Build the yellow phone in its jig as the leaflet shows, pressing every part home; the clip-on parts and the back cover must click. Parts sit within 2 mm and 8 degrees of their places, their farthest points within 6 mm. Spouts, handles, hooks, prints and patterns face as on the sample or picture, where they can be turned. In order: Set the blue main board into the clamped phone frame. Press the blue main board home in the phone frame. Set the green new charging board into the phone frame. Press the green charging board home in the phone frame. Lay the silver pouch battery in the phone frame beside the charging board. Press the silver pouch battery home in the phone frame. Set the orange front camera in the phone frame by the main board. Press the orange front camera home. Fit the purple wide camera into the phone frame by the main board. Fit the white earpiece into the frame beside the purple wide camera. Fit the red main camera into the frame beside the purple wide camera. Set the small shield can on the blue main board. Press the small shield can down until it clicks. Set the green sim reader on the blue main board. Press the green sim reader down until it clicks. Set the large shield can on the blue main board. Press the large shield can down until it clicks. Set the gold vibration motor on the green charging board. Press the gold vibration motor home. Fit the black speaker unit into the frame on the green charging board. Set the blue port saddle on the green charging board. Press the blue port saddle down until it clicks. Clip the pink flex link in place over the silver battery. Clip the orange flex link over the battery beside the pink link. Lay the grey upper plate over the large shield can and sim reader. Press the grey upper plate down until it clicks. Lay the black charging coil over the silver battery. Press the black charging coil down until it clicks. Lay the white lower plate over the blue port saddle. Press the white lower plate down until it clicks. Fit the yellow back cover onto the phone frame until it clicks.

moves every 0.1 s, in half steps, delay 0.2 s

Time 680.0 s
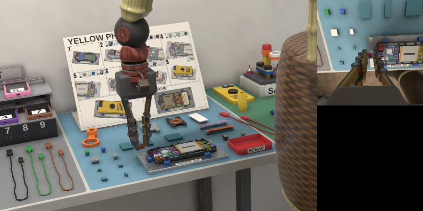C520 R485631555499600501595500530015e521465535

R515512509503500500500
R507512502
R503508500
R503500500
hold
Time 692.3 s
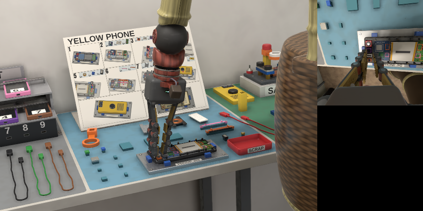C520 R493636551483598494594518530016e536470534

R497522497500500500500
R497522497
R497518497
R499508498
R500498497
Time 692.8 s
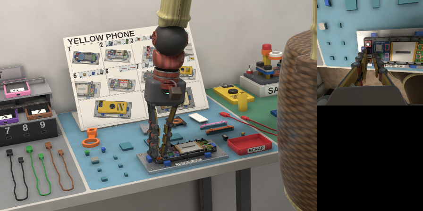C520 R493637551484599495594517530015e534471535

R502496499
hold
hold
hold
hold
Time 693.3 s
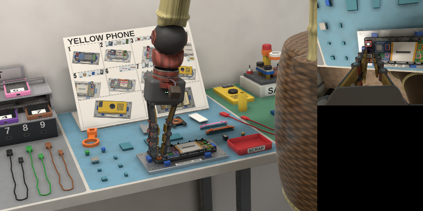C520 R493636551484599494594517530016e535470535

hold
R503490497500500500510
R502480499
R496470501
R493468504
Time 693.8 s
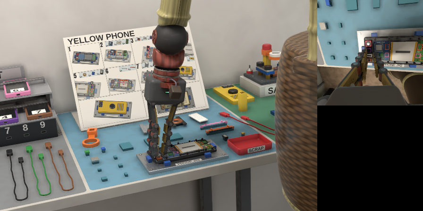C520 R493635551484599494594517530016e536469534

R479476509502500499500
R464488516500500497500
R442498527501500494500
R429500533502500493500
R417498537504500492500
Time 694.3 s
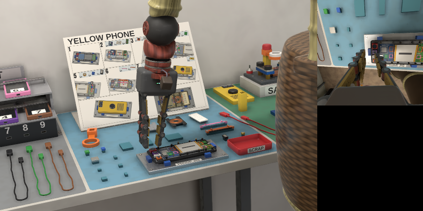C520 R486631554486599495594515530026e529466537

R412496538504500492500
R408494539504502492500
R408494542504502492500
R409496541504500492500
R414498540505500493500
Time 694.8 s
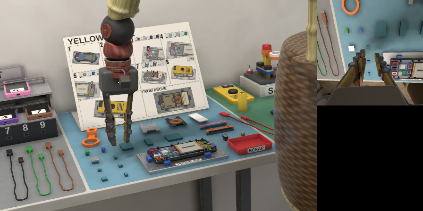C520 R463631565494600497595506530026e516473539

R426498533503500495500
R441498526502500496500
R460508517502500499500
R476518512503500500500
R491526505
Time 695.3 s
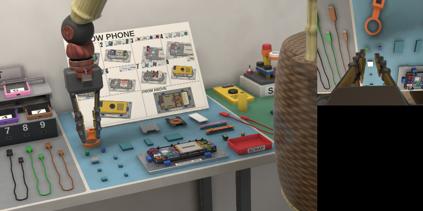C520 R445632573500600499595500530026e508484540

R498522501
R502512499
hold
hold
R504496499500500500500
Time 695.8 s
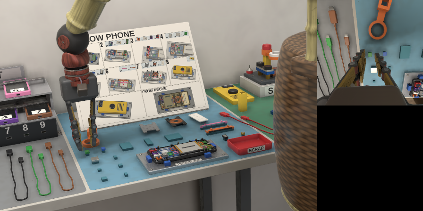C520 R443637573500600500595500530026e507490540

hold
hold
R503502500
R503508500
R504514499
R503514497
